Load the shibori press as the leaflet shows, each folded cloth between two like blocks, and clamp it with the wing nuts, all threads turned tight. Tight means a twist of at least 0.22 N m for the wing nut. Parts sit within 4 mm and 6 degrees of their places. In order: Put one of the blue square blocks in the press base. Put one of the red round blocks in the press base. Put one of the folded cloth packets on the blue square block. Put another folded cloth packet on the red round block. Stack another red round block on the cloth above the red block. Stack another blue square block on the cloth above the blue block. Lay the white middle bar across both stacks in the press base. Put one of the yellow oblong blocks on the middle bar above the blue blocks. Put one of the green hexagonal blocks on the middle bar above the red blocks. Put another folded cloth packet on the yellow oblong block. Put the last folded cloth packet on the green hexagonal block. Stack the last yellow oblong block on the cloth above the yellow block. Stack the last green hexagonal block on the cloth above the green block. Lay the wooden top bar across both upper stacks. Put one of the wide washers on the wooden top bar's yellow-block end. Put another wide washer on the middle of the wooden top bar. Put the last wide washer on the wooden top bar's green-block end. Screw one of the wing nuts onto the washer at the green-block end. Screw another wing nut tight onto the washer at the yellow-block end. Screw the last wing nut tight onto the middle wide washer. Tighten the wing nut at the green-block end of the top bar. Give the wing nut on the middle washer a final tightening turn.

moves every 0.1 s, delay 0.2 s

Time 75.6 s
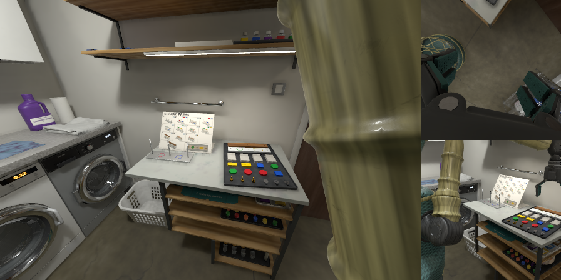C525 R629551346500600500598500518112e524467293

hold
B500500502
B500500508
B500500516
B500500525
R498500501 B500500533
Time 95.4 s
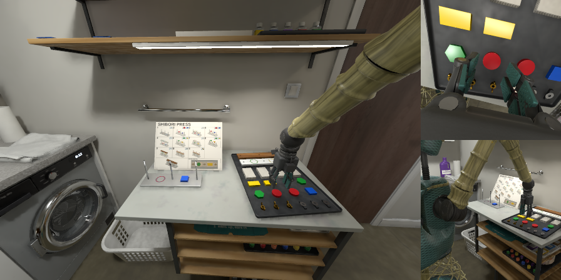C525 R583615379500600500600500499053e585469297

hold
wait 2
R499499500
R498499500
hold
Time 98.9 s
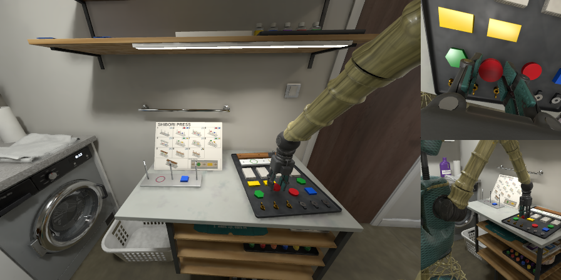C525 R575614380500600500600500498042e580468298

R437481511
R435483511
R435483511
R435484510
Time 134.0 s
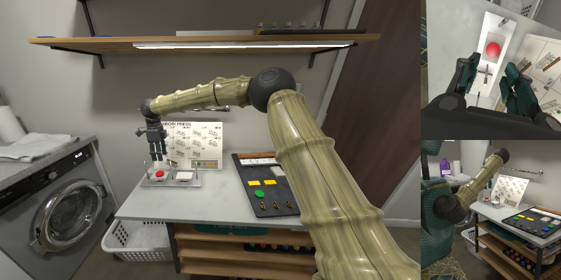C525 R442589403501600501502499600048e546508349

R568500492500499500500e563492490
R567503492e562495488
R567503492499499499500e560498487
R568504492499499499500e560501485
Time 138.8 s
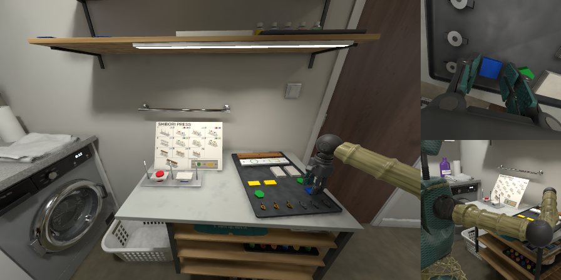C525 R626626383501600500492500600048e681581277

hold
hold
hold
hold
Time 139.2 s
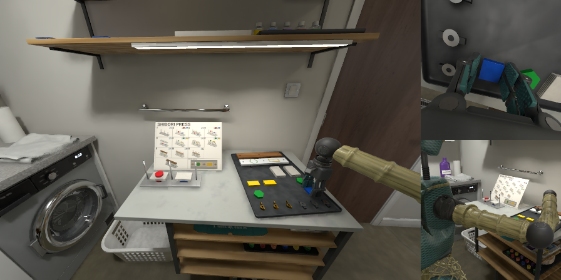C525 R625628382501600500492500600048e680582276

hold
R500499500
R501500500
hold
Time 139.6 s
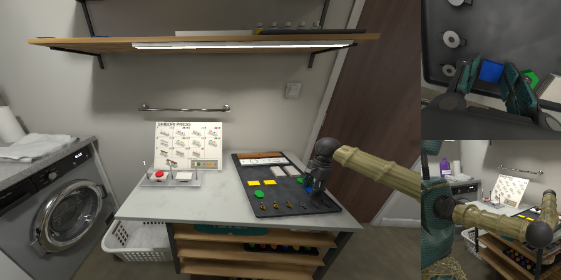C525 R626628382502600501492500600048e681582276

hold
hold
R499498500500500500484
hold
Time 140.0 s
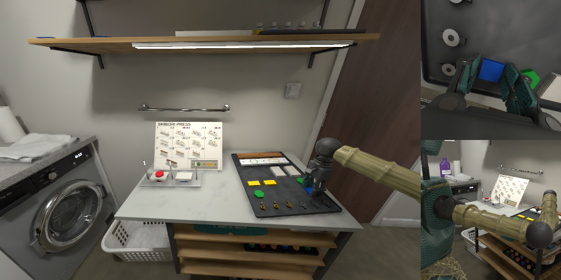C525 R626628382501600500492500600048e680582276

hold
R499500499
hold
hold
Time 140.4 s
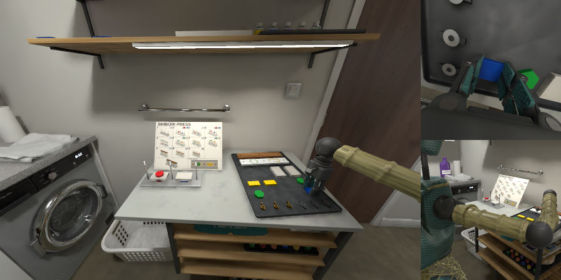C525 R626628382501600500492500600037e681582276

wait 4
R500500500
hold
hold
hold
R499487500
R497474500
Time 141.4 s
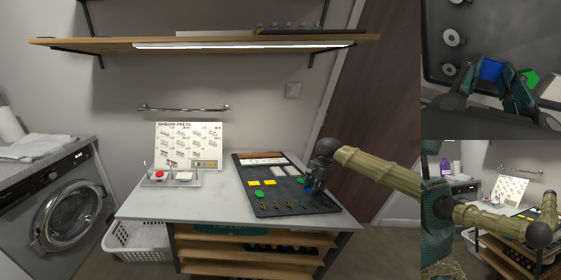C525 R626628382501600500492500600037e681582276

R485465501
R469465504
R452471506
R441478507e485455529
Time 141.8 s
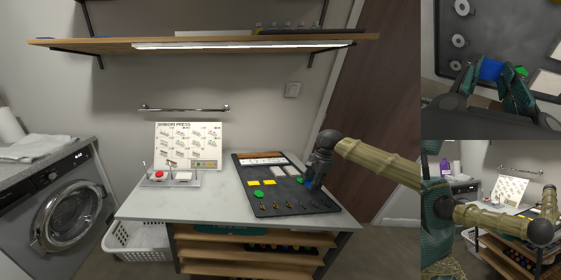C525 R619616383501600501492499600037e678574280

R436483507
R434488508500501501500
R434489508
R437490508500501501500e471463534
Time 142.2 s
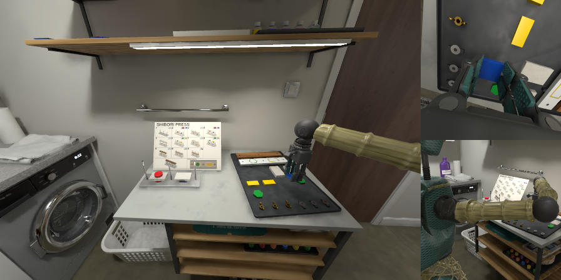C525 R593608386502600500493500600037e668552295

R439490509500502501500e469467534
R441491510e465468535
R440492509e462468534
R438490508501501501500e460470532
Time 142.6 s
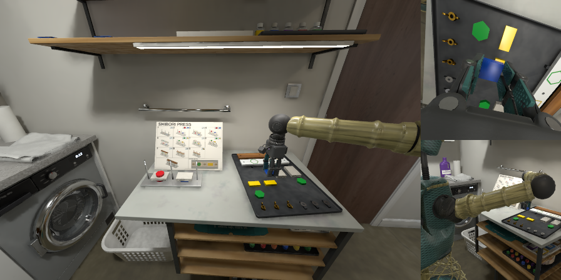C525 R567603390502600500495500600037e655535311

R436488508501502501500e457472532
R437489509500502501500e454475532
R438490509e453477530
R437489509500501501500e451480528
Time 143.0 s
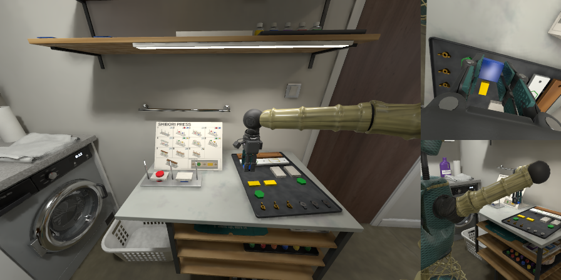C525 R540599394502600500497500600037e636522325

R437489508501502501500e450482526
R438489509e449485524
R438489510500501501500e447486523
R437489509500501501500e446489522
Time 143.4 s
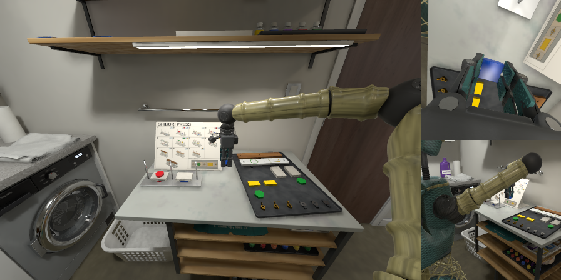C525 R514594397502600501499499600037e614514336

R437489509e446491520
R438490509501501501500e445494517
R439494509e446497516
R442500508e448501515
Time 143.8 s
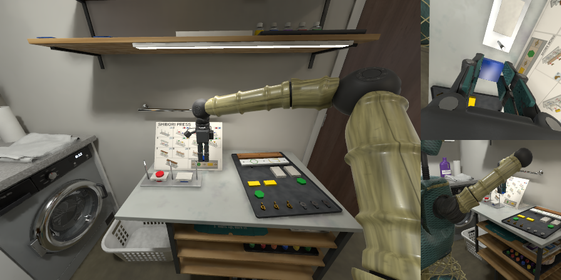C525 R486590401502600500500500600037e589509345

R456512507e460506514
R471526505e474512513
R488539503500501501500e487515512
R497547502e495518512
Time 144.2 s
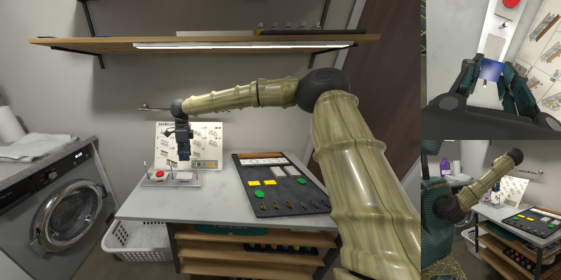C525 R467595403502600501500499600037e572512351

R501541501e499516510
R501529500e500511507
R501514499e500506504
R500504500
